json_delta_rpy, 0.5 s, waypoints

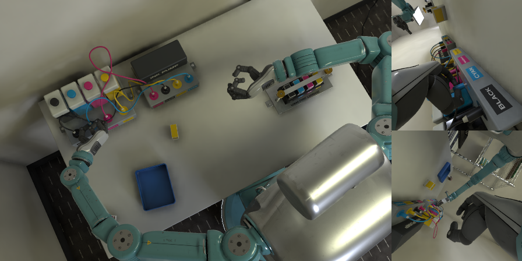R 478 -31 226, 83 49 -29, -51 86 0, 11, tips 17 29 106, 18 65 108, 7 44 74. L 665 395 69, 89 -12 -43, 13 99 -1, 1, tips 16 -35 106, 19 -57 108, 7 -45 62. Base. Camera 227 271 1407, 15 -11 -98, -59 -81 0

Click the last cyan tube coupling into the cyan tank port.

{"right": {"position": {"x": 0.6, "y": 0.8, "z": 0.0}, "thumb": {"thumb_x": 0.1, "thumb_y": 0.0, "thumb_z": 0.0}, "index": {"index_x": 0.0, "index_y": -0.2, "index_z": 0.0}, "middle": {"middle_x": 0.0, "middle_y": 0.0, "middle_z": 0.2}}, "left": {"position": {"x": -0.8, "y": 0.3, "z": -21.6}, "rotation": {"roll": -4.3, "pitch": 0.6, "yaw": 0.1}, "grip": 0.00, "thumb": {"thumb_x": 5.1, "thumb_y": -25.9, "thumb_z": -17.9}, "index": {"index_x": 6.1, "index_y": 25.0, "index_z": -19.9}, "middle": {"middle_x": 0.0, "middle_y": 0.7, "middle_z": 0.6}}, "base": {"forward": 0.2, "left": 0.0, "turn_left": 0.0}}
